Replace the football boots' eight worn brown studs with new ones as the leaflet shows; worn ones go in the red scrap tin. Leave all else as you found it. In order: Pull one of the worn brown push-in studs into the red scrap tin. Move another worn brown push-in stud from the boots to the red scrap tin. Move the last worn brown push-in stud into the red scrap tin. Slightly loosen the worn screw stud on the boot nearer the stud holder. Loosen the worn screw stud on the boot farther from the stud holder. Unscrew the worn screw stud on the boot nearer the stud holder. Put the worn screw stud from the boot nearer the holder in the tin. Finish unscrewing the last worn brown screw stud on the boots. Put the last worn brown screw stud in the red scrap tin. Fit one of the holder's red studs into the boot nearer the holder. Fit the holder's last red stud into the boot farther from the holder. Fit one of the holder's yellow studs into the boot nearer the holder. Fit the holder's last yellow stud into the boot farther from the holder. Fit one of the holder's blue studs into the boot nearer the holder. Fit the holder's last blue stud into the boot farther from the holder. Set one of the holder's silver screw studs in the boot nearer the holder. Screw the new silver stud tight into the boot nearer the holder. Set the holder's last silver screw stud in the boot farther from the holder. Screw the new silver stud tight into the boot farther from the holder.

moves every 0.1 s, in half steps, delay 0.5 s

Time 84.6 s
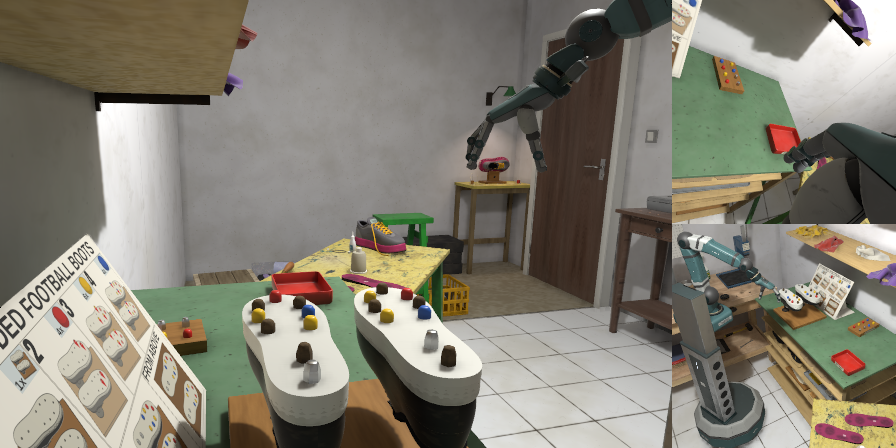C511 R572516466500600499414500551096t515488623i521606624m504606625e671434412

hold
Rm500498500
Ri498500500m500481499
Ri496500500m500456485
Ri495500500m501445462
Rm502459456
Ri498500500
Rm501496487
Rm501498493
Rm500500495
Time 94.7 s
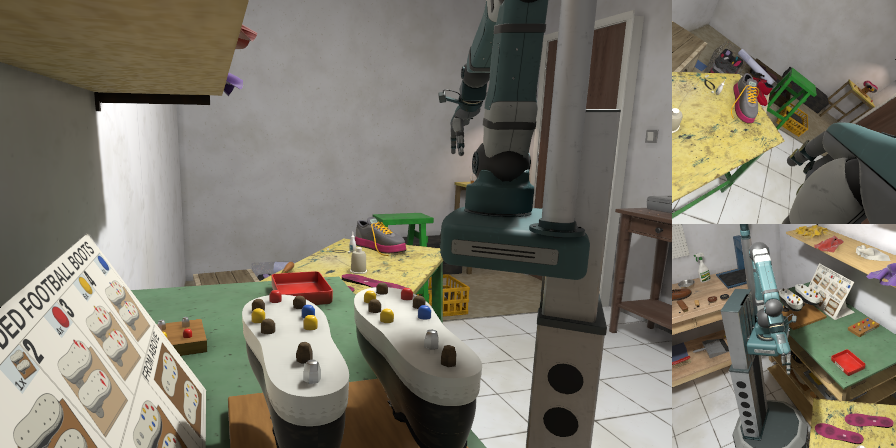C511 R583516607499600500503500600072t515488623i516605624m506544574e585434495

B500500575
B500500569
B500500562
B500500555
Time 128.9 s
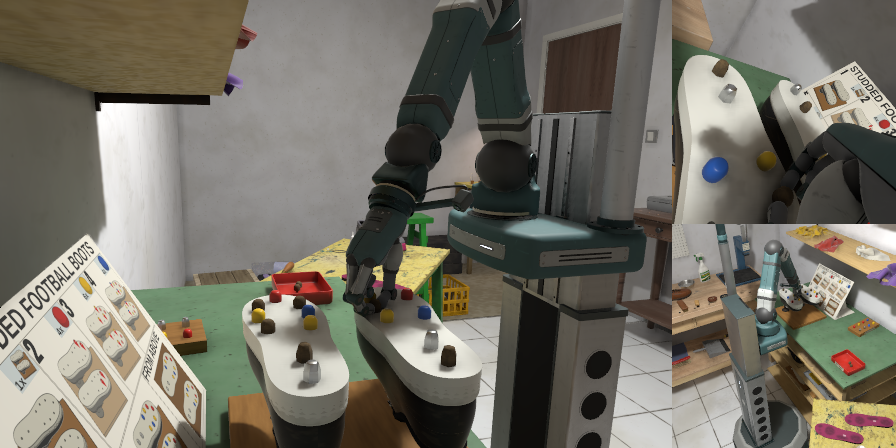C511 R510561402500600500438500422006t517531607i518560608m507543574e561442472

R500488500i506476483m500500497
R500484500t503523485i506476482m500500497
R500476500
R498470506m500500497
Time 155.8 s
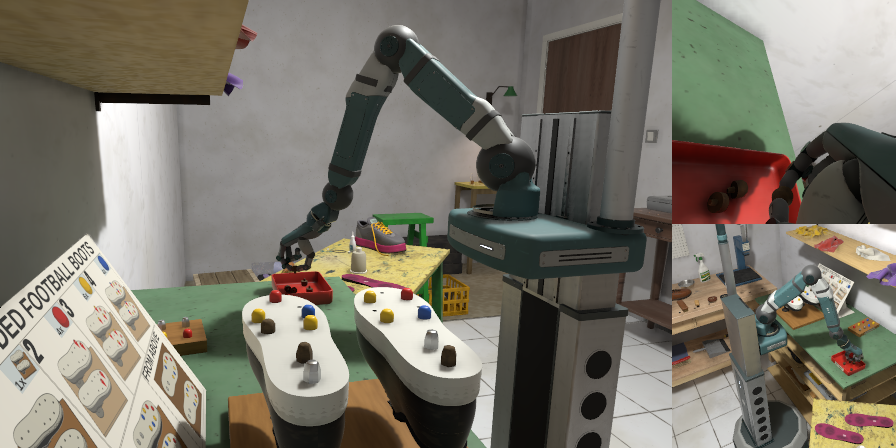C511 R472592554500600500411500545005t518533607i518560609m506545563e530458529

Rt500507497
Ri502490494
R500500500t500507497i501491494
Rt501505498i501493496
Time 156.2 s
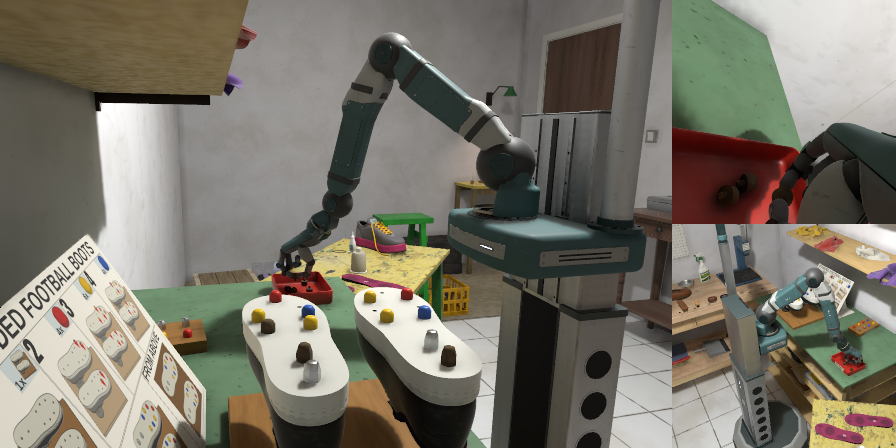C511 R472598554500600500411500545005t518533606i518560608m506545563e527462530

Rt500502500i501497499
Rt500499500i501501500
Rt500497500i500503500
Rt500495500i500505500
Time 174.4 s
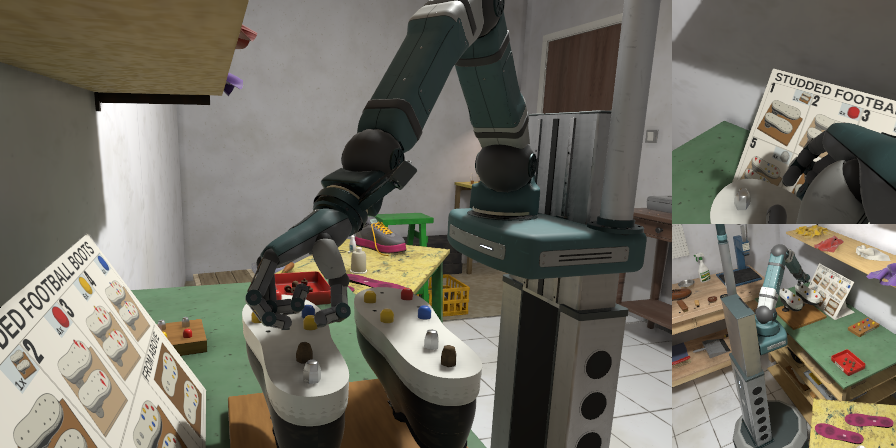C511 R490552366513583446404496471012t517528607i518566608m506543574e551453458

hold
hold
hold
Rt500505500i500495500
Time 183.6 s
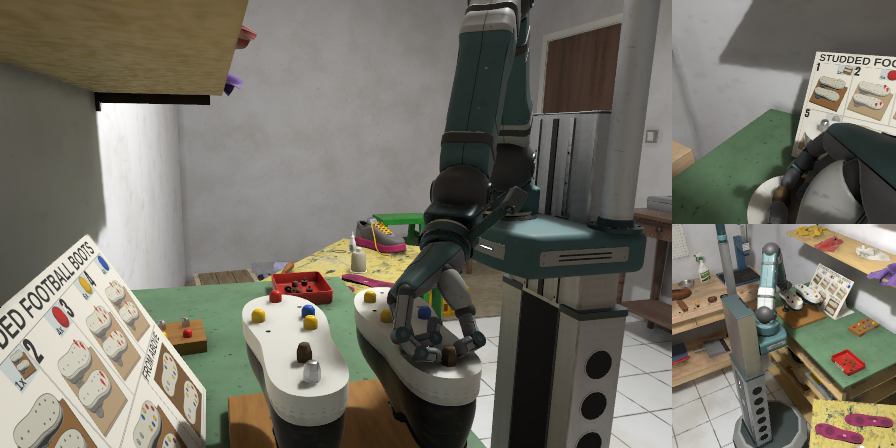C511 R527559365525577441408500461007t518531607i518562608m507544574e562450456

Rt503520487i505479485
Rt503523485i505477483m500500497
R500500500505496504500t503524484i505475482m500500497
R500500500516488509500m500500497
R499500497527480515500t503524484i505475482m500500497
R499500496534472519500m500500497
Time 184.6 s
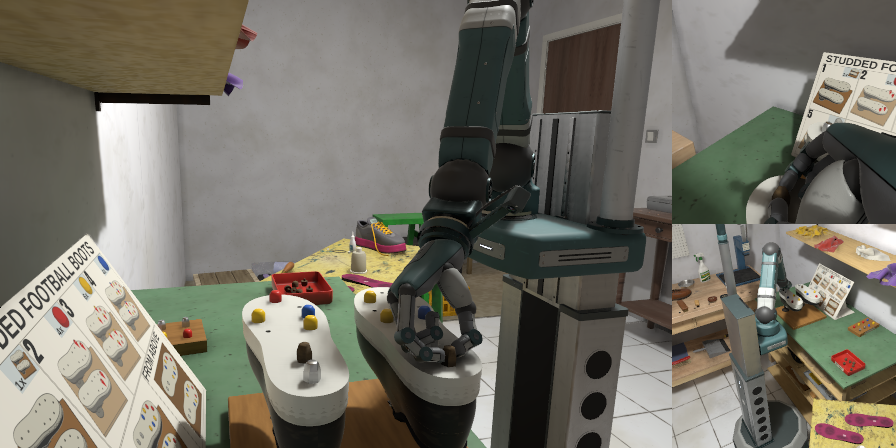C511 R526559365525582448410500456004t519533607i519559609m507544569e562449457

R501504496523458526500
R503504497521456527500
R503504497519456527500
R503504497516456528500
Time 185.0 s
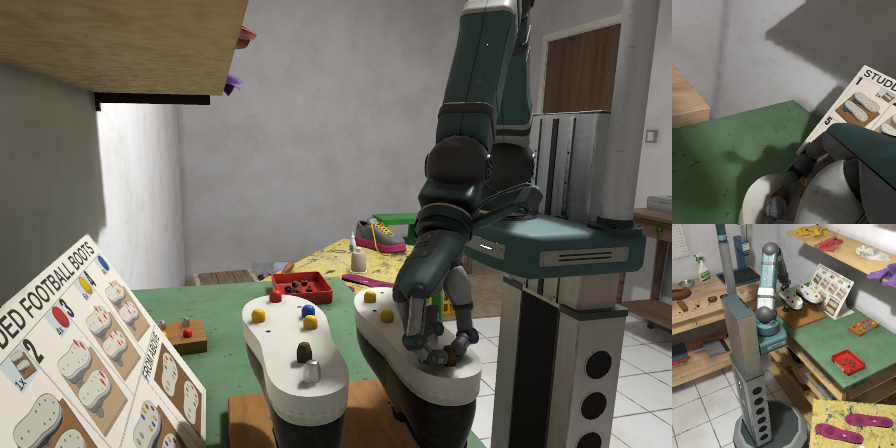C511 R526559366521594475424500435003t521533607i519558608m507544565e563449457

R503504499514454529500
R503504499511454531500
R503504499509458530500
R503504499506464527500
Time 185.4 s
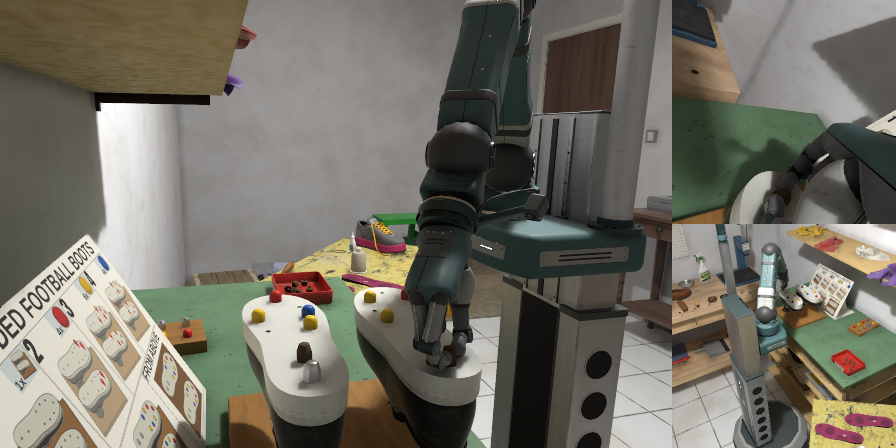C511 R526559366508600494446499416003t523533607i518558608m507544563e563450455

R502504501504474520500
R500504500t497524483m500501499
hold
hold
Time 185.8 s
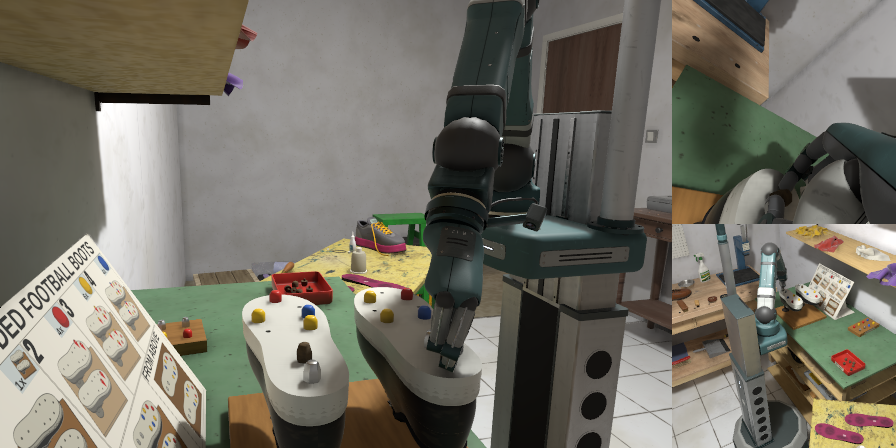C511 R526559366488599503475500403003t522533607i518558608m507544563e563450455

Rt499513493i503487492
Rt501500500i500499500m500499501
Rt501498500i500502500
Rt501495501i500504500
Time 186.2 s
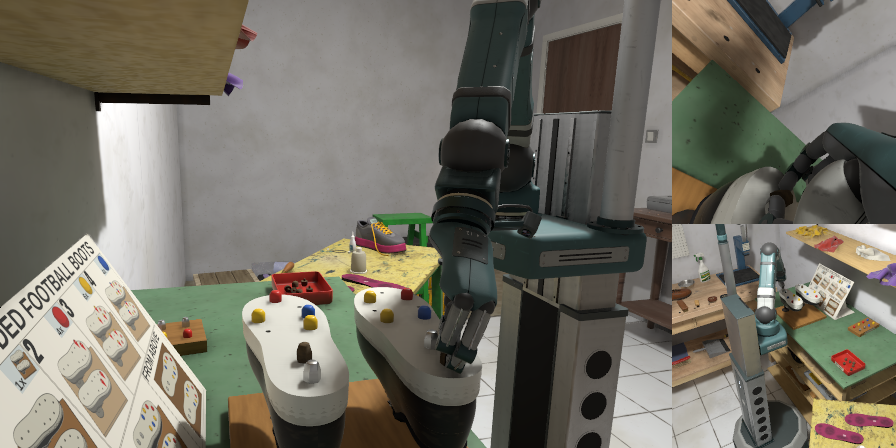C511 R526559366476597503489500401003t522534607i519558608m507544563e564450455

Rt499492500i499509500m500500503
Rt497493499i499508499m500500506
Rt497498499i500504499m500499507
Rt498502500m500500506
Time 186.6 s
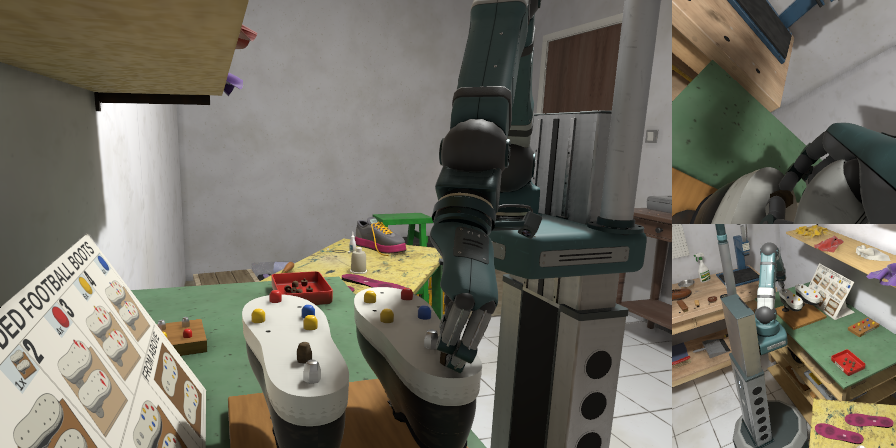C511 R526559365476597503489500401004t521533607i518558609m507544563e564450455

R500494500t499503500i500499500m500500505
R500484500t499502500
R500472500
R500462500t499500500m500500501
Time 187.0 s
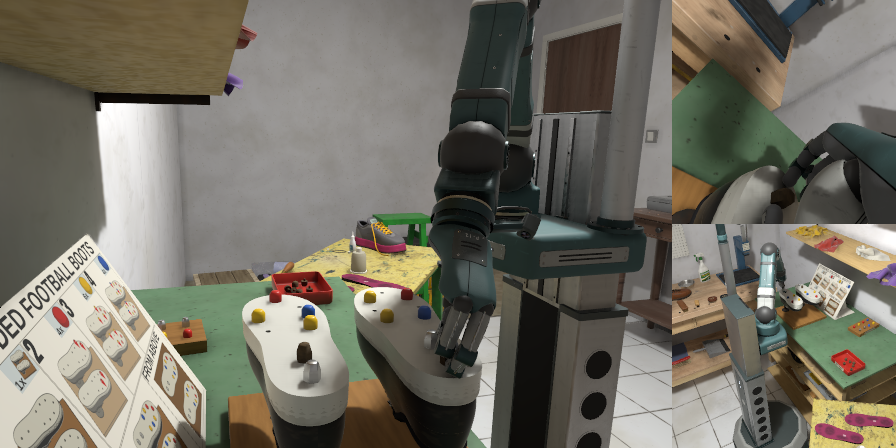C511 R525560366476597503489500401015t520525606i517567608m507544567e564450455

R500458500
R497460501
R497472501
R497486501
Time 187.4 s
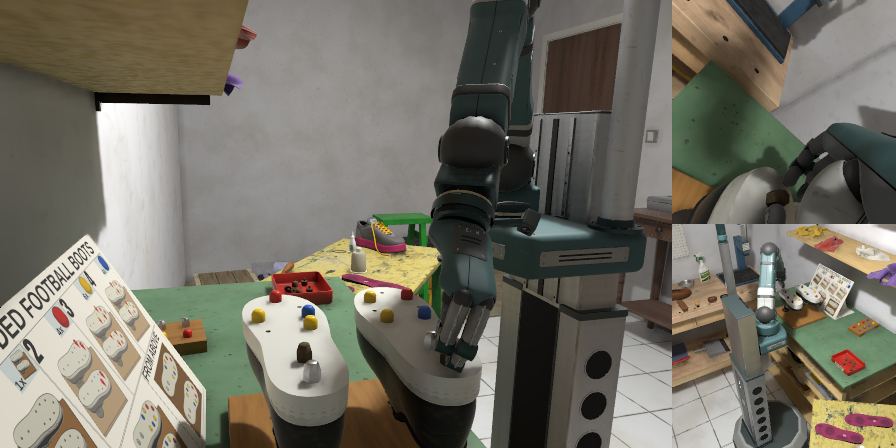C511 R525558365476597503489500401012t518528607i518566608m507543573e564450455

hold
hold
hold
Rt500499501i500501502m500500501
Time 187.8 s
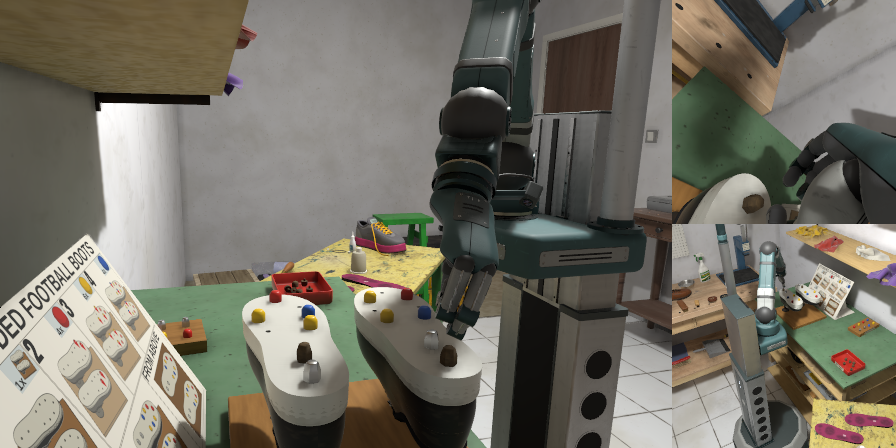C511 R525550366476597503489500401012t517528607i517566608m507543574e566447459

Rt501494509i499509511m499501512
Rt501479517i500524517m498515535
Rt501470516i504533514m499537547
Rt498468507i504526505m501557537
Rt498480500i506514499m501545516
Rt497489498i504505498m501528502
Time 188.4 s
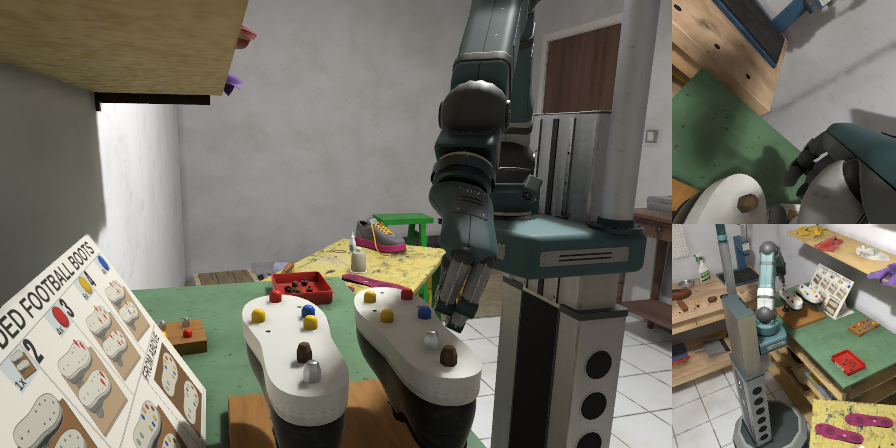C511 R525549366476597503489500401013t517527607i517567609m507543575e566446460

Rt498496499m501512499
hold
hold
Rm500501500
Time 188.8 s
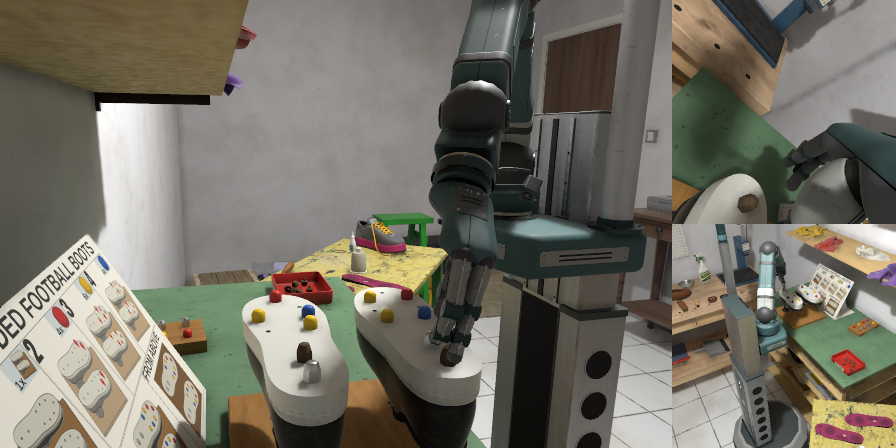C511 R525549366476597503489500401085t517494624i520601626m506587626e566446460

hold
Rt500514501i501493500m500490500
R500498500499502497500t500516501i501491500m500488500
R500496500499506496500t500514501i500491500m500488500
R500494500498510493500t500512500i500492499m500488500
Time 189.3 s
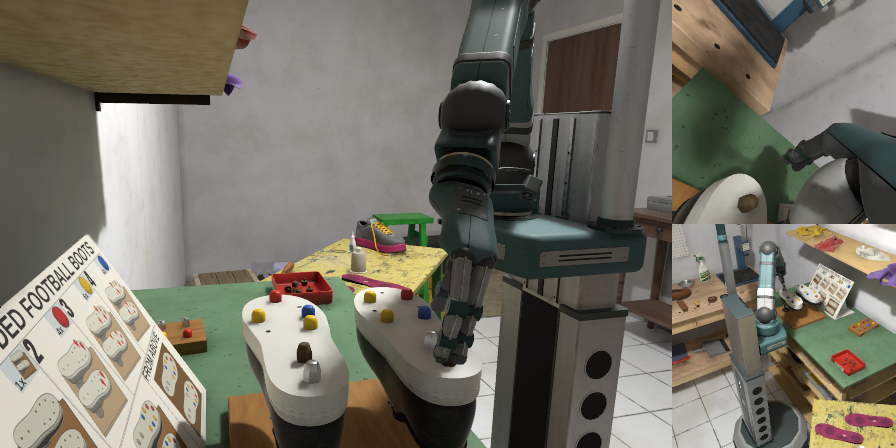C511 R525549366476597503489500401096t515488623i523602626m507606625e566446460

R502494501499512491500t500513500i500490499m500488500
R502494501497512491500t500513500i500490500m500488500
R500494500497514491500t500511500i500488500m500488500
R500492500497514491500t500509500i500488500m500488500
R500492500497514489500t500509500i500488500m500488500
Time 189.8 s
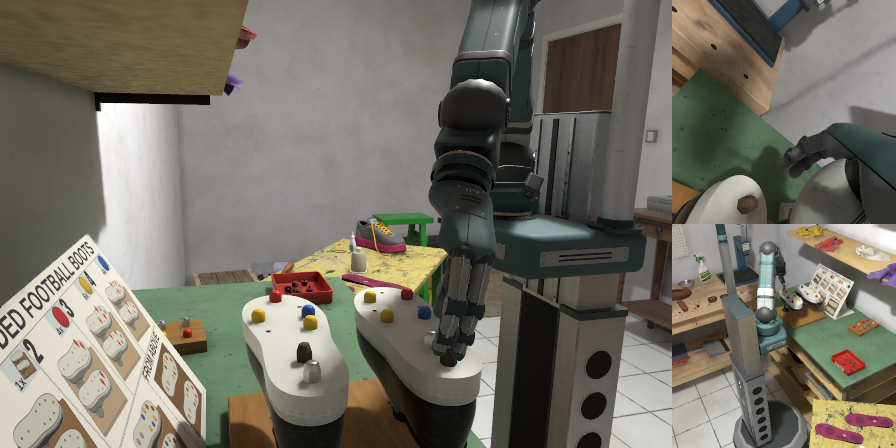C511 R525548366478598503487500401075t515504624i524592626m507594625e566446460

R499492502497514489500t500503500i500494500m500495500
R499492502497514489500t501514497i499493499m500493498
R500492500497514491500t500504500i500495500m500496500
R502494501497514491500t500503500i500498500m500498500
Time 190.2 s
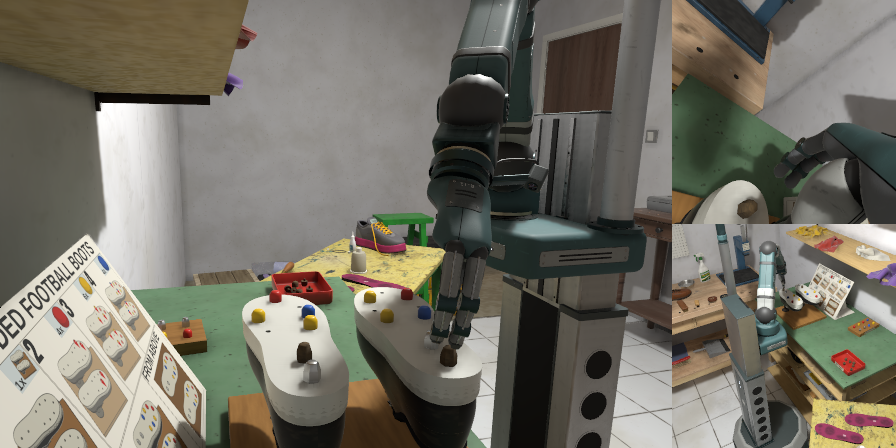C511 R526547366485599502477499403045t515518625i524578626m507578625e566446460

R502494501499512491500t501517494i499490497m499491497
R499496502498510493500t500504499i500497499m500498499
R499496502499508496500t500495501i500501501m500501501
R499498502499506496500i501505502
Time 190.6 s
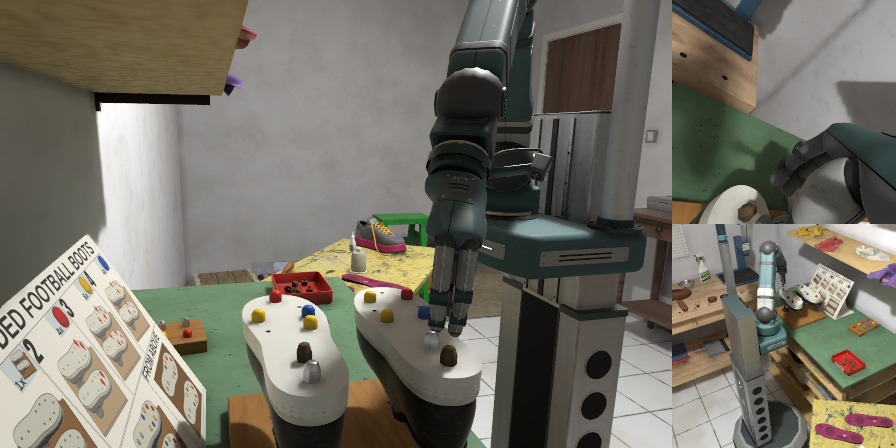C511 R526546366492600502468499405029t515526624i524569625m507569625e566446461

R500498500
hold
hold
R500502500498534474500
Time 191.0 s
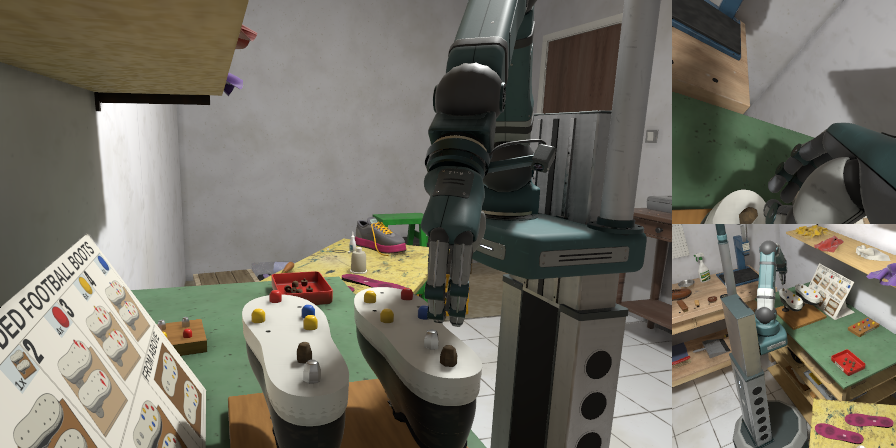C511 R526545366499600500460500409010t516538622i523561624m506563623e566445461

R500504500497570451500
R499506502498588441500
R499504502499590443500
R499504502498594445500
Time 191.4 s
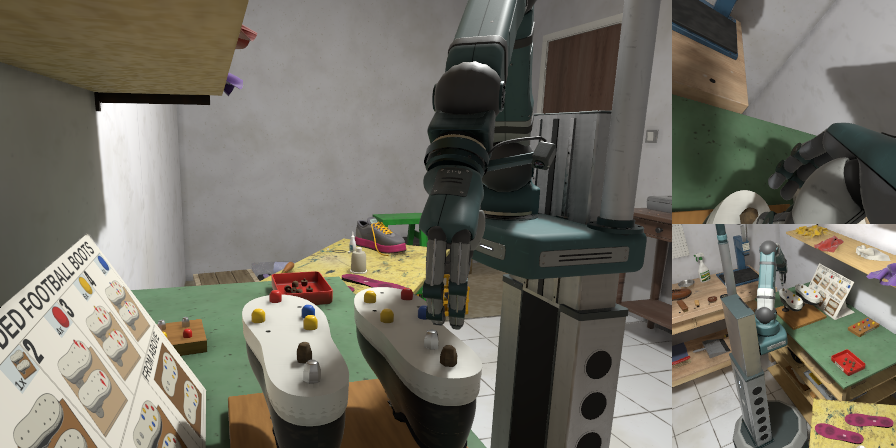C511 R526544366500600500458500409023t515528624i524566625m506566625e566445462

R499504502499594449500
R499506502502594453500
R500506500503594457500
R498506499506596460500
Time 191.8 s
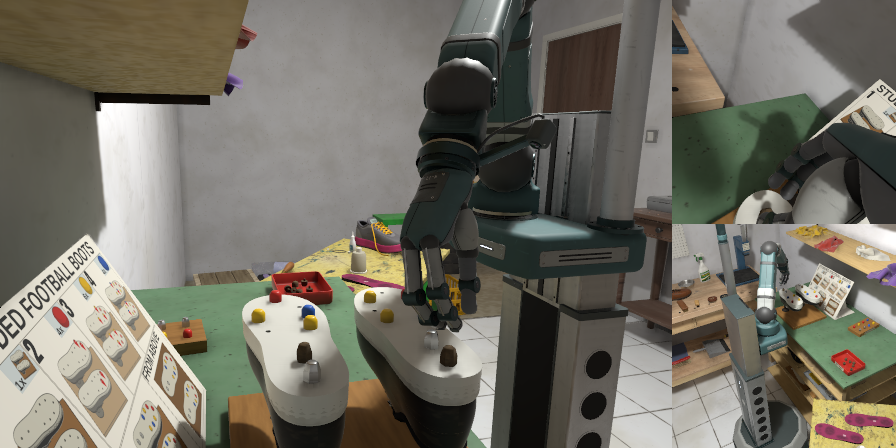C511 R528545365526596493428515432024t515528624i524566625m506566625e565446460

R498506499508596463500
R497506501510596468500
R497506501511598470500
R500506500514598475500
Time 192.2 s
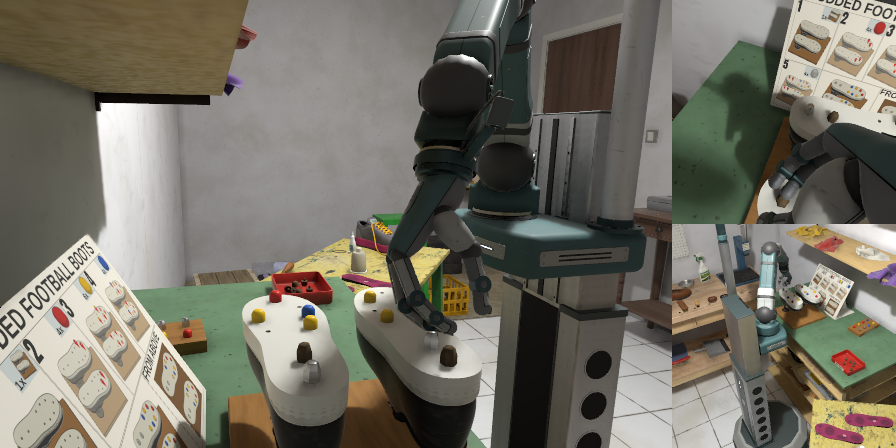C511 R529545364546580463413549496024t515528624i524566625m506566625e564448459

R501508498515598479500
R501508498516598482500
R500510500517592486500
R500516500513560493500
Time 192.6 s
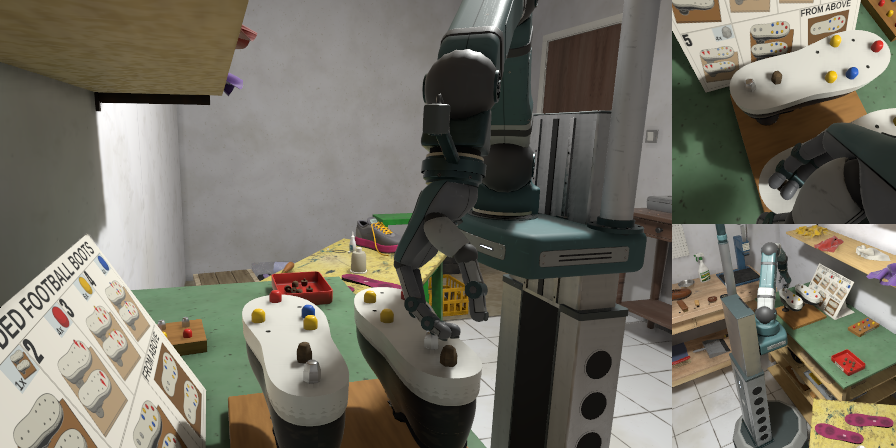C511 R528546364531573439445566551024t515528624i524566625m506566625e563450456

R500524500505516497500
R499518502500460500500
R498514499500414500500i500504501
R499512497500390500500i500506502
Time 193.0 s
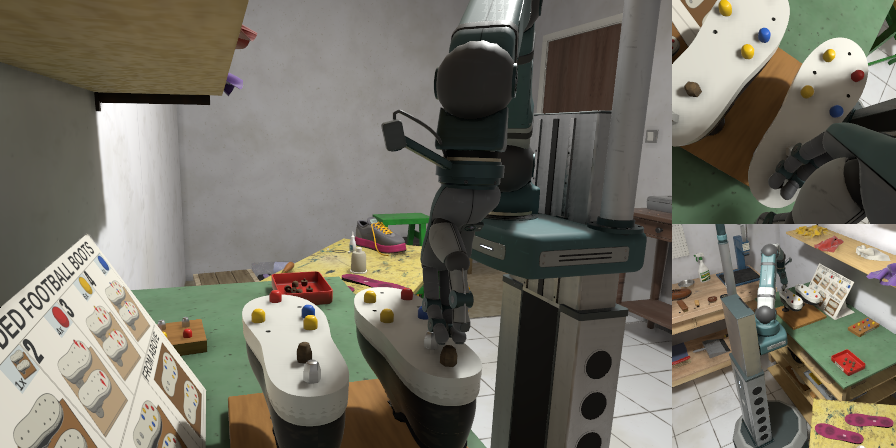C511 R527548363501576436494564576024t515528624i524566625m506566625e563454450

R499510496500384500500i501508502m501505502
R499510496500384500500i501509502
R501510496500384500500i501510503m501506503
R501512496498382499500i501511503m501506503
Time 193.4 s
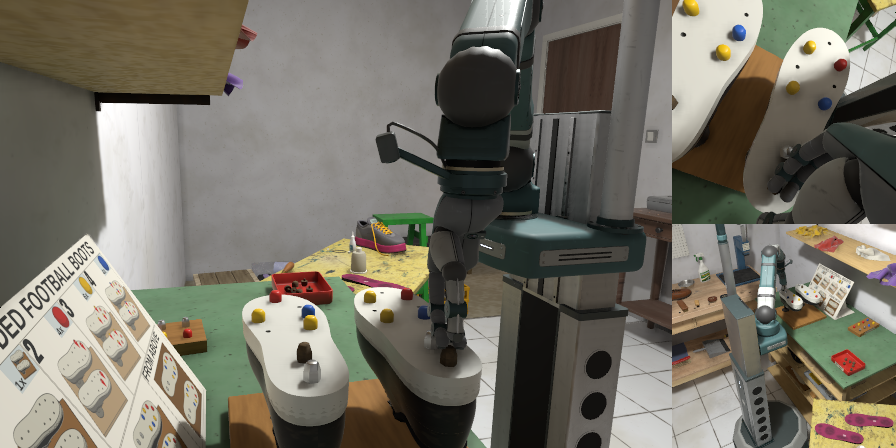C511 R527550364499580440501560580019t515528624i523560624m506563624e562457447

R501512496498382499500i501511503m501507503
R501512496500380500500i501512502
R501514496500380500500i501513502m501507502
R501514498500378500500m501508502
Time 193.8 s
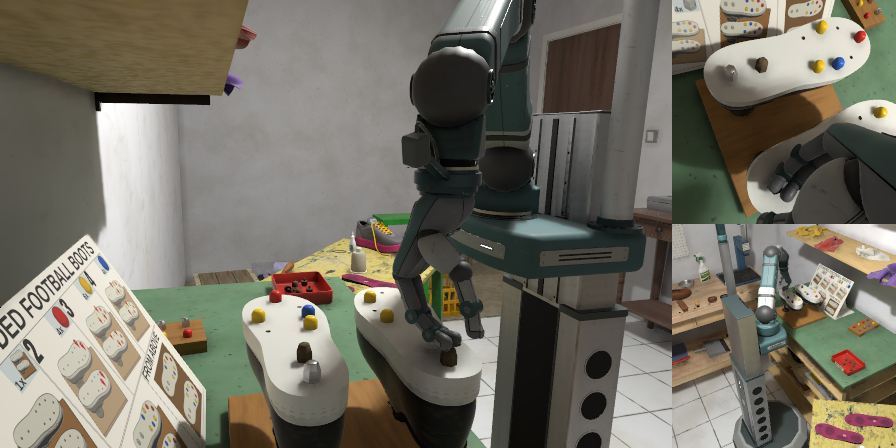C511 R528550365543580458444560557020t515528624i523561624m506563624e560457447

R503514499500376500500i502514503
R503514499500376500500
R503514499500376500500i502515503m501509503
R503514499500374500500i502515503m501509503
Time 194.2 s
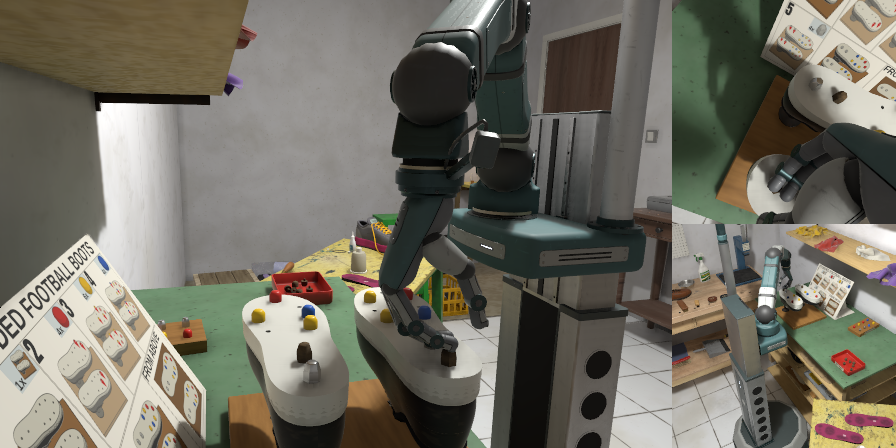C511 R529550366560580503420560497021t515528624i523562624m506563625e557461445

R503514499500372500500i502516503
R503514499502372501500i502517503
R501516498502372501500i502517503m501509503
R500516500502374501500m502509503
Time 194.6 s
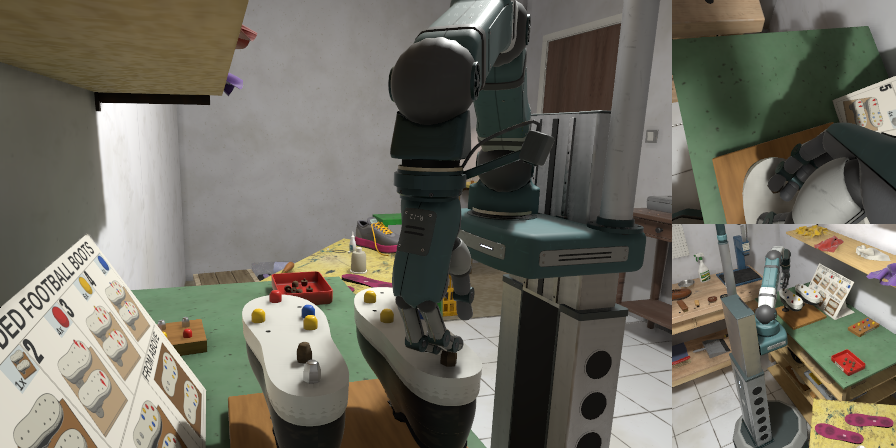C511 R528550368537580547450560437021t515528624i523563624m506564625e556466441

R500514500502374501500i502518503
R500516500503374499500i502519503m502509502
R500516500503374499500
R500516500502376501500i502520503
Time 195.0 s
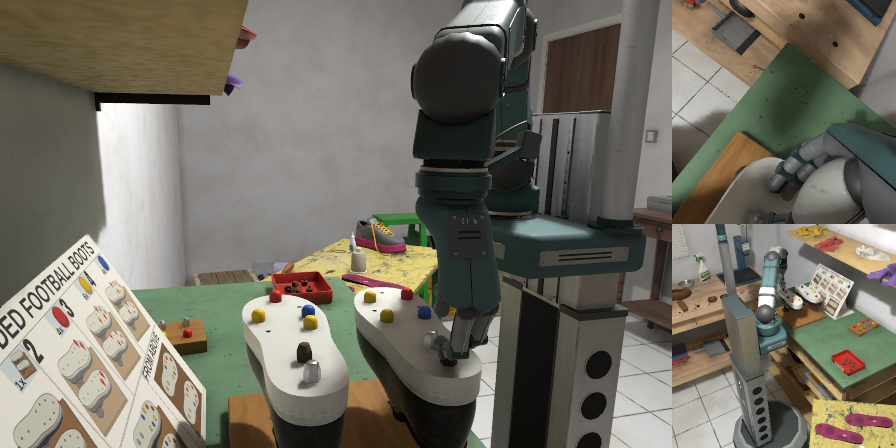C511 R526550368487580558517560422022t515528624i524563625m506565625e557468438

R500516500502378501500
R500516500502378501500i501521502
R500516500503380499500
R498516499502380501500i501522502
